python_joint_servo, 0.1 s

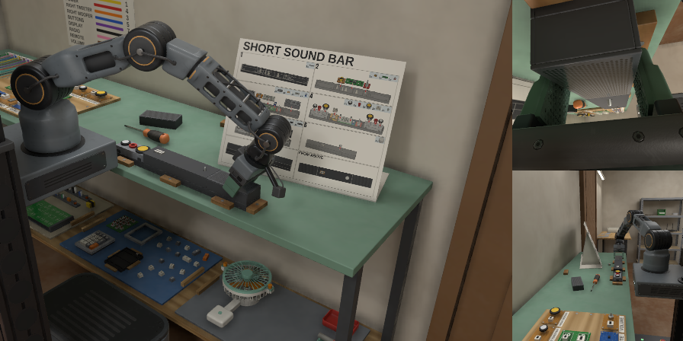R joints 67 61 66 11 81 17, 280 -440 49, -1 50 -87, -100 -2 0, 59. Torso joints 484. Base. Camera -634 -1152 695, 72 52 -46, 60 -80 4
arm.servo_j([1.176, 1.071, 1.152, 0.185, 1.417, 0.301])
arm.gripper.move(0.059)
torso.move(0.484)
base.move(0.000, 0.000, 0.000)

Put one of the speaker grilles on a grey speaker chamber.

arm.servo_j([1.174, 1.090, 1.154, 0.183, 1.400, 0.293])
arm.gripper.move(0.049)
torso.move(0.482)
